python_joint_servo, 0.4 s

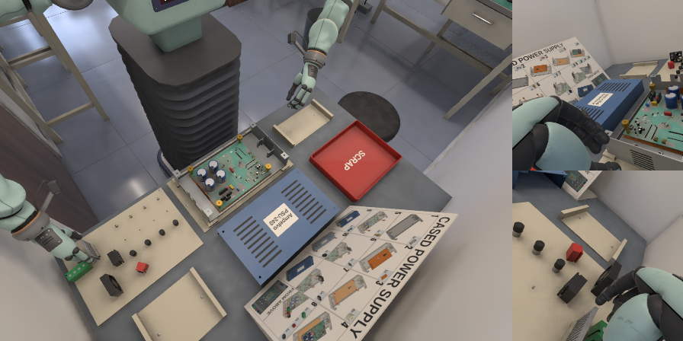R joints 9 93 -51 90 139 -12 -35, 363 -532 53, 0 14 -99, 100 2 0, 40, tips 13 3 105, 13 75 106, 5 37 62. L joints 74 74 -105 123 -12 -9 127, 381 125 152, -13 -49 -86, -83 53 -18, 20, tips 13 -23 104, 18 -56 105, 4 -55 106. Torso joints 323. Base. Camera 699 -352 731, -31 37 -88, 65 75 8
right.servo_j([0.158, 1.616, -0.889, 1.576, 2.421, -0.205, -0.611])
right.gripper.move(0.040)
right.move_thumb(0.013, 0.003, 0.105)
right.move_index(0.013, 0.075, 0.106)
right.move_middle(0.005, 0.037, 0.062)
left.servo_j([1.296, 1.287, -1.824, 2.150, -0.209, -0.159, 2.222])
left.gripper.move(0.020)
left.move_thumb(0.013, -0.023, 0.104)
left.move_index(0.018, -0.056, 0.105)
left.move_middle(0.004, -0.055, 0.106)
torso.move(0.323)
base.move(0.000, 0.000, 0.000)

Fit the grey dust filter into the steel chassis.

right.servo_j([0.158, 1.608, -0.891, 1.569, 2.416, -0.202, -0.613])
right.gripper.move(0.037)
right.move_thumb(0.013, 0.008, 0.105)
right.move_index(0.013, 0.072, 0.106)
left.servo_j([1.295, 1.287, -1.824, 2.150, -0.209, -0.160, 2.222])
left.move_thumb(0.012, -0.022, 0.105)
left.move_middle(0.004, -0.056, 0.106)
